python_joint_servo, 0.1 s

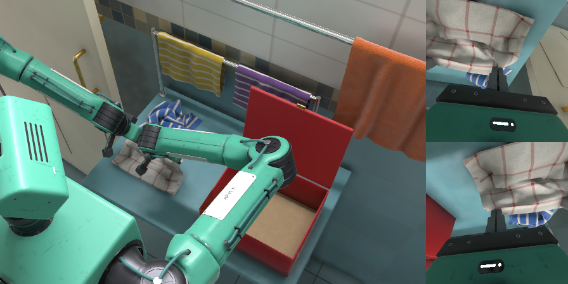R joints 83 6 -112 99 -126 72 -76, 537 72 82, 41 1 -91, -2 100 0, 1. L joints 89 47 -123 120 44 -59 92, 531 221 82, 40 0 -92, -1 100 -1, 2. Torso joints 689. Base. Camera -87 -480 1328, 48 31 -82, 53 -85 -1
right.servo_j([1.450, 0.108, -1.960, 1.726, -2.208, 1.263, -1.329])
right.gripper.move(0.001)
left.servo_j([1.561, 0.821, -2.142, 2.089, 0.776, -1.035, 1.602])
left.gripper.move(0.002)
torso.move(0.689)
base.move(0.000, 0.000, 0.000)

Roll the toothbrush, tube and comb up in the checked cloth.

right.servo_j([1.451, 0.095, -1.991, 1.798, -2.310, 1.319, -1.222])
right.gripper.move(0.000)
left.servo_j([1.519, 0.855, -2.142, 2.169, 0.593, -1.089, 1.706])
left.gripper.move(0.000)
